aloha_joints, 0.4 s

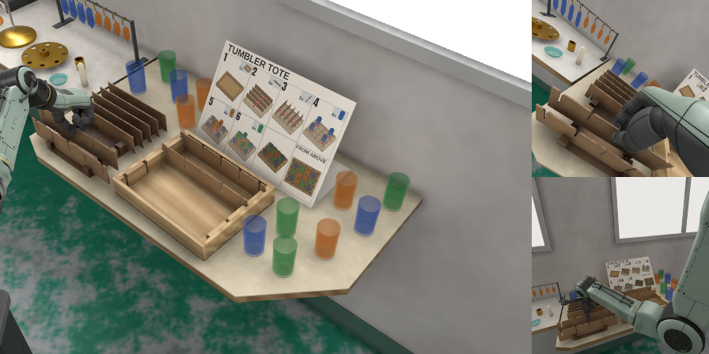R joints 6 5 96 -23 -72 40, 597 -114 98, 0 0 -100, 72 -69 1, 0, tips 19 47 148, 31 64 150, 8 66 149, -13 48 78. Torso joints 802. Base. Camera -646 -470 1160, 69 -9 -72, -10 -99 3
[0.099, 0.090, 1.683, -0.407, -1.259, 0.692, 0.00, 0.019, 0.047, 0.148, 0.031, 0.064, 0.150, 0.008, 0.066, 0.149, -0.013, 0.048, 0.078, 0.802, 0.000, 0.000, 0.000]

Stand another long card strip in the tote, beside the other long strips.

[0.100, 0.127, 1.849, -0.388, -1.448, 0.610, 0.00, 0.021, 0.058, 0.145, 0.030, 0.058, 0.147, 0.007, 0.060, 0.147, -0.013, 0.048, 0.072, 0.802, 0.000, 0.000, 0.000]
